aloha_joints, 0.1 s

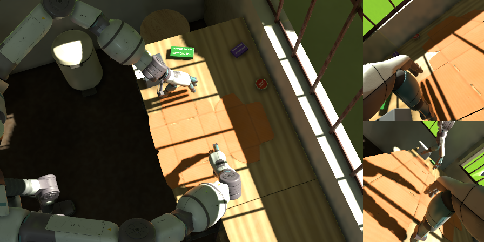R joints 117 29 -126 59 -15 45 76, 890 -153 805, 17 11 -98, 0 99 11, 119, tips 21 -14 152, 30 130 154, 6 130 154. L joints -50 143 45 91 65 -38 71, 830 232 819, -11 2 -99, -99 1 11, 119, tips 21 14 152, 30 -130 154, 6 -130 154. Torso joints 443. Base. Camera 618 -657 2644, 9 38 -92, 95 -30 -3
[-0.876, 2.490, 0.788, 1.588, 1.133, -0.661, 1.244, 1.00, 0.021, 0.014, 0.152, 0.030, -0.130, 0.154, 0.006, -0.130, 0.154, 2.037, 0.509, -2.196, 1.022, -0.270, 0.786, 1.332, 1.00, 0.021, -0.014, 0.152, 0.030, 0.130, 0.154, 0.006, 0.130, 0.154, 0.443, 0.000, 0.000, 0.000]

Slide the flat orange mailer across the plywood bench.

[-0.906, 2.501, 0.787, 1.571, 1.103, -0.642, 1.265, 1.00, 0.021, 0.013, 0.152, 0.030, -0.130, 0.154, 0.006, -0.130, 0.154, 2.024, 0.508, -2.191, 1.017, -0.271, 0.780, 1.322, 1.00, 0.021, -0.014, 0.152, 0.030, 0.130, 0.154, 0.006, 0.130, 0.155, 0.444, 0.000, 0.000, 0.000]
